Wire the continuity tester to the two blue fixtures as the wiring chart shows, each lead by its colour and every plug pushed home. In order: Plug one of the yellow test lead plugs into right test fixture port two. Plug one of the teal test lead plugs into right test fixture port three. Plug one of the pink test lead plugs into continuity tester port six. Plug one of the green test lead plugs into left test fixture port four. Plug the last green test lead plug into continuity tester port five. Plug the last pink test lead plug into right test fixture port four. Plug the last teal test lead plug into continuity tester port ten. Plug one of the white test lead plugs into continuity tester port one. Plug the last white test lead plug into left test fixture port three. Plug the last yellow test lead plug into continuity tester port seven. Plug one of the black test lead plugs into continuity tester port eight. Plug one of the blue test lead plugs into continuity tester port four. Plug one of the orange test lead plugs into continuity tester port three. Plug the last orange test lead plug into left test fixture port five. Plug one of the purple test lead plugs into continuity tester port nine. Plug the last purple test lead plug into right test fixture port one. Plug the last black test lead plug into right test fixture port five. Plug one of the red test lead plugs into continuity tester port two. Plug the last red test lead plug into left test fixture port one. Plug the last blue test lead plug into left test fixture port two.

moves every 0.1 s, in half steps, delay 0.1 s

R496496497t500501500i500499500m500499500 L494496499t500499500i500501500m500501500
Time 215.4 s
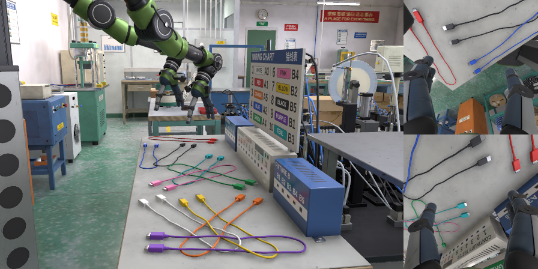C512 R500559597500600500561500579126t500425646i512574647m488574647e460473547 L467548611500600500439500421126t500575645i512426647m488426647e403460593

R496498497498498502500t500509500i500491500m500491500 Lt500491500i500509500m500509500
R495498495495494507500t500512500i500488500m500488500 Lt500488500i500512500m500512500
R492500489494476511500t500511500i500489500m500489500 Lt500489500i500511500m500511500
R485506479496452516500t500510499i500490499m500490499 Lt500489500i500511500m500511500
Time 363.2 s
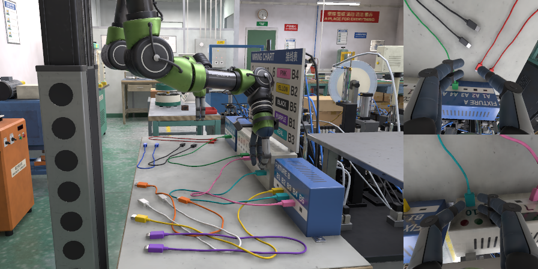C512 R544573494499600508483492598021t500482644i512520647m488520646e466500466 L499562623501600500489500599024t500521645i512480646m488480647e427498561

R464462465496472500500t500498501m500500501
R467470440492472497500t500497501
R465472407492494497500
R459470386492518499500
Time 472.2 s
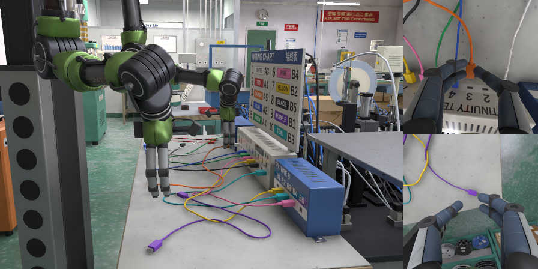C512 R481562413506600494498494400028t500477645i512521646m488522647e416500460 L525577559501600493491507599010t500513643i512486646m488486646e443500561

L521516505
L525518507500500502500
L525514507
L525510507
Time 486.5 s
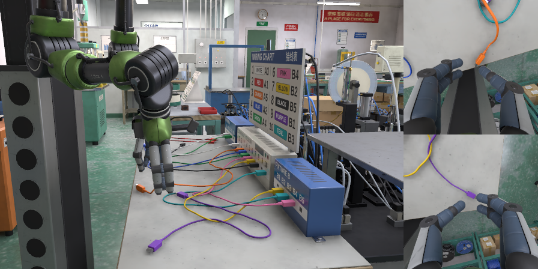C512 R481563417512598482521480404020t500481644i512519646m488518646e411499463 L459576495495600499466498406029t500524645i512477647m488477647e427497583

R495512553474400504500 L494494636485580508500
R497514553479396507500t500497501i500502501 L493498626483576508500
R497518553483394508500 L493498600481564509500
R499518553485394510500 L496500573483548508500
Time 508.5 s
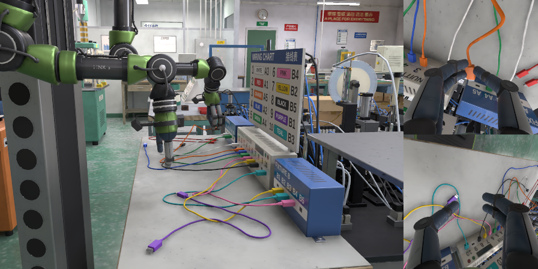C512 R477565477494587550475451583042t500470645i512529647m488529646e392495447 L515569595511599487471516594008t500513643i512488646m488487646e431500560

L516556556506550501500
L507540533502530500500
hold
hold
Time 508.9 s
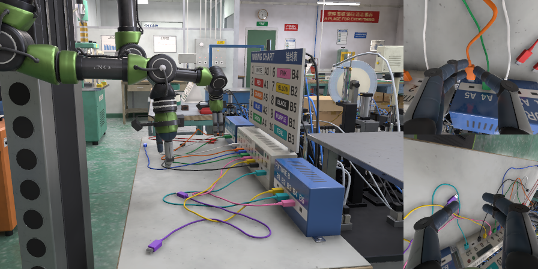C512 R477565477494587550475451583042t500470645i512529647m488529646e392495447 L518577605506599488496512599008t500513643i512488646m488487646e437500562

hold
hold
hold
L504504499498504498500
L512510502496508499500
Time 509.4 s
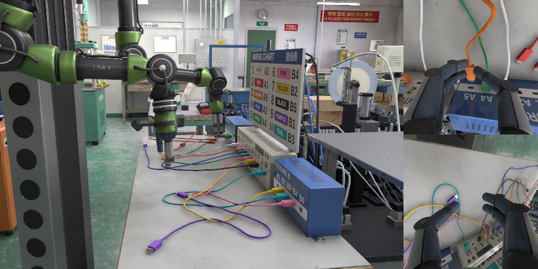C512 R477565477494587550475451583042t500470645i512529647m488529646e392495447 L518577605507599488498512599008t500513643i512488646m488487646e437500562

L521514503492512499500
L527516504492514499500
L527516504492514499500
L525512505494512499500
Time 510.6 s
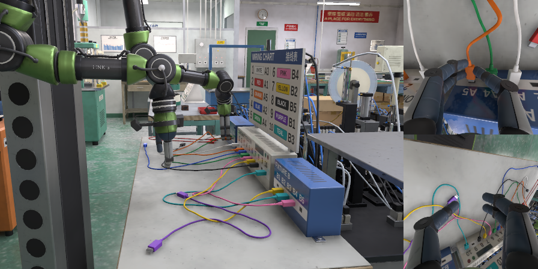C512 R477565477494587550475451583042t500470645i512529647m488529646e392495447 L527581606506598482508518598008t500512643i512488646m488486646e446500566

L510500503
L514500502500498498500
L516500502500494498500
L517500504
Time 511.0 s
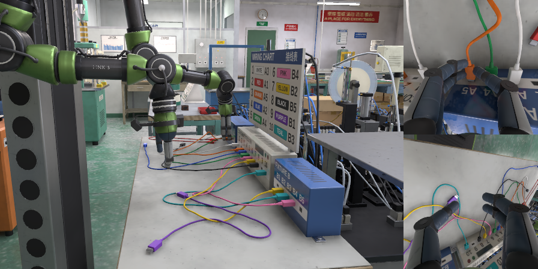C512 R476564477494587550475451583042t500470645i512529647m488529646e392495447 L528581606505598482508518598008t500512643i512487646m488486646e448500567

L519498504500494498500
L521498505500494498500
L523498505
L521500505500496498500
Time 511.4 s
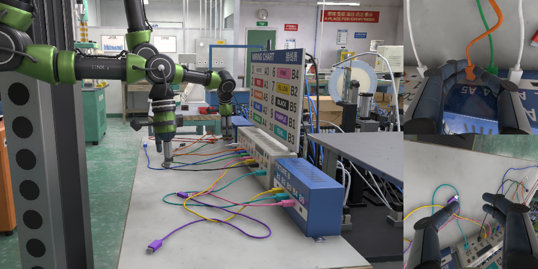C512 R476564477494587550475451583042t500470645i512529647m488529646e392495447 L529581606506598481505518598008t500512643i512487646m488486646e449499567

L521498505
hold
hold
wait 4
L523498505
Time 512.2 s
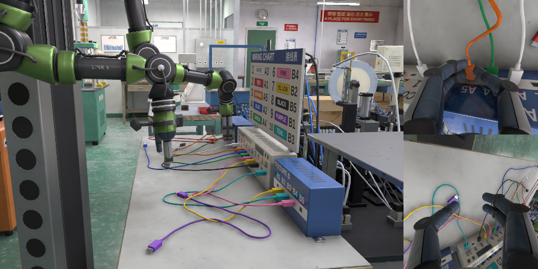C512 R476564477494587550475451583042t500470645i512529647m488529646e392495447 L529581606505598481503519598008t500512643i512487646m488486646e450499567

L525498505
L527496504
L523498503
L525496505
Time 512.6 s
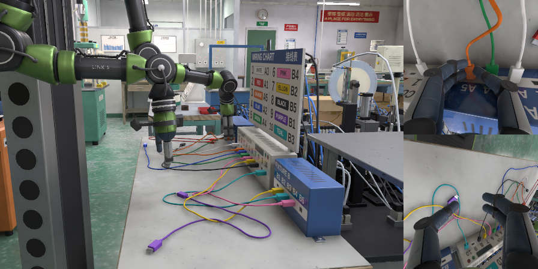C512 R476564477494587550475451583042t500470645i512529647m488529646e392495447 L530581606505598481503519598008t500512643i512487646m488486646e450499568

L527496504
L529496504
hold
L529496504
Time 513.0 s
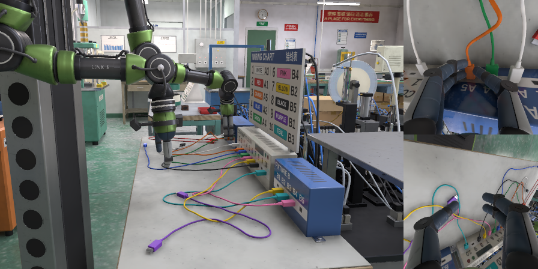C512 R476564477494587550475451583042t500470645i512529647m488529646e392495447 L530581606505598481503519598008t500512643i512487646m488486646e451499568

L531496506
L531494506
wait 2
R490488499 L517494504t500477487i500521490m500522490
R473476498 L504494501t500485493i500513494m500514494
R451460495500500500500 L500496502t500499500i500502499m500503499
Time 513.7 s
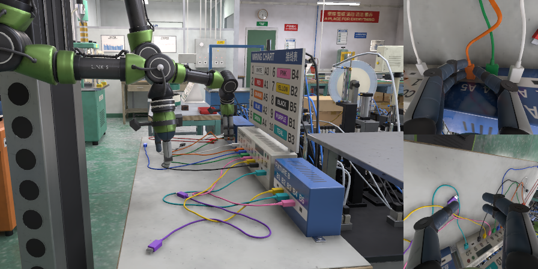C512 R475564477494587550475451583042t500470645i512529647m488529646e392495447 L530581606505598481504519598008t500512643i512487646m488486646e451499568

R434448493 L502494500t500507502i500495500m500496500
R428446492 L502490500t500508502i500495501m500496500
R434450493 L504484499t500508502i500495501m500496500
R455466494 L500474502t500507502i500497500m500498500
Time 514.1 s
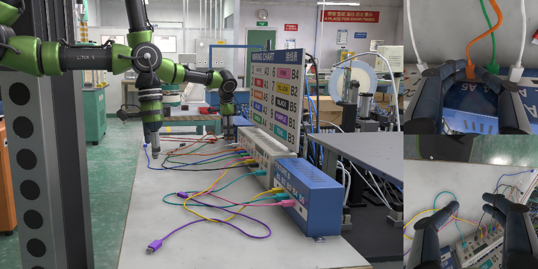C512 R467557476495587549475451583042t500470645i512529647m488529646e382490444 L530580606506598481504518598015t500515644i512483646m488483646e449499567

L496466501t500506502i500499500
R490492499 L492460501t500502501i500501500m500501500
L489454495t500498500i500501500
L477454483504496499500
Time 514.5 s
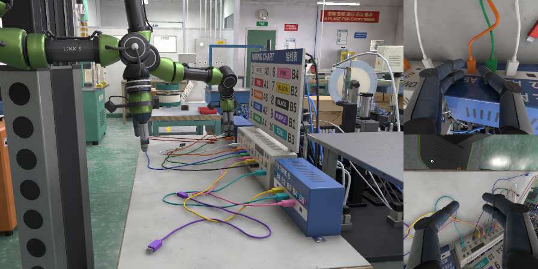C512 R461553475495587550475451583042t500470645i512529647m488529646e377487442 L530576606507598482504518598024t500522646i512481647m488481646e448500566

L467456462508490501500
L452462428508470503500
L441466393506448503500
L441476361498426500500
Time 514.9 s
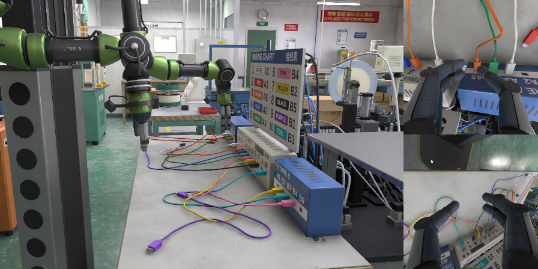C512 R461553475494587550475451583042t500470645i512529647m488529646e377487442 L526569601508599485498515599021t500520646i512481647m488482646e441500564

L444486340491412495500
L450494329483408492500
L454498325479410491500
L454498323475416491500
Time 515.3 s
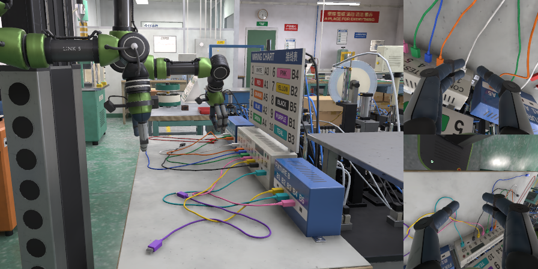C512 R461553475494587550475451583042t500470645i512529647m488529646e377487442 L517566577516598487457518588021t500520646i512481647m488482646e430500562

L451498321473422494500
L445498322473430498500
L441502322476434503500
L436508325477434511500
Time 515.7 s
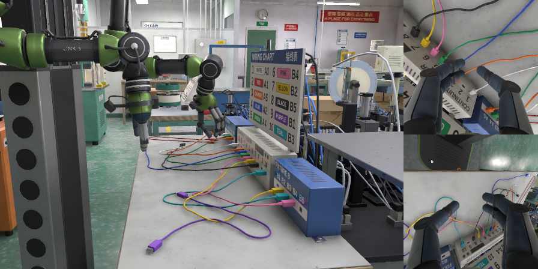C512 R461553475494587550475451583042t500470645i512529647m488529646e377487442 L511565549528595485425531558021t500520646i512481647m488482646e425499565

L434518325480432519500
L434526329483426526500
L435532335486418534500
L440532345491410538500
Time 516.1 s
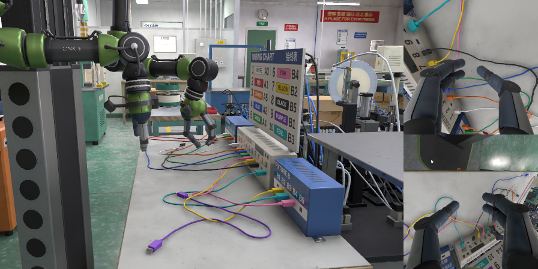C512 R461553475494587550475451583042t500470645i512529647m488529646e377487442 L501568521527595486408530524021t500520646i512481647m488482646e428499568

L446532356495404541500
L458530368499402538500
L467528379501400536500
L477524390502402530500
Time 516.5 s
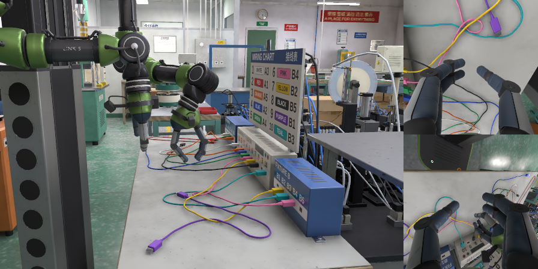C512 R461553475494587550475451583042t500470645i512529647m488529646e377487442 L492573498513599494404512474021t500520646i512481647m488482646e438500562

L485526401503406524500
L489530419502424518500
L492536439502444512500
L495528462501466506500
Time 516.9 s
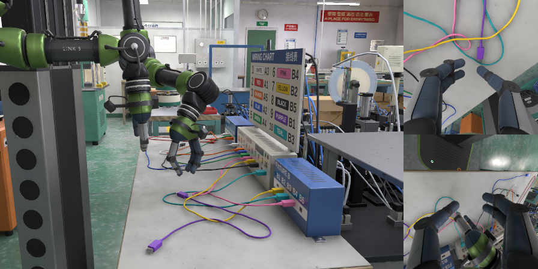C512 R461553475494587550475451583042t500470645i512529647m488529646e377487442 L489577482501600501428501431021t500520646i512481647m488482646e445500555

hold
hold
hold
hold
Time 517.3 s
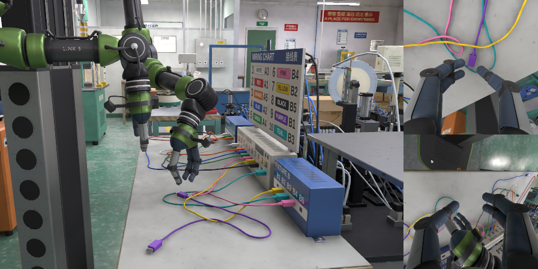C512 R461553475494587550475451583042t500470645i512529647m488529646e377487442 L489581478498600502438500421021t500520646i512481647m488482646e447499553

hold
hold
L500500500
R498500502
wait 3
L496506499498508498500t500503499i500497500m500496500
L493514495497516496500
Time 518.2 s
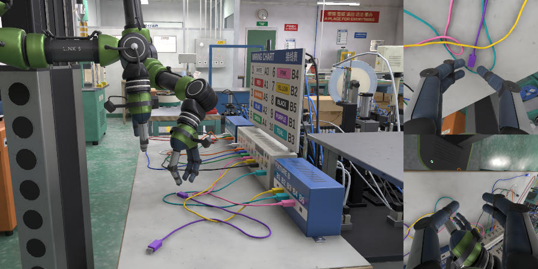C512 R461553475494587550475451583042t500470645i512529647m488529646e377487442 L489581477498600501438500421021t500520646i512481647m488482646e447499552

L493520493497518496500t500503500i500497500
L495524493497516496500
L497534496498512498500
L498542498
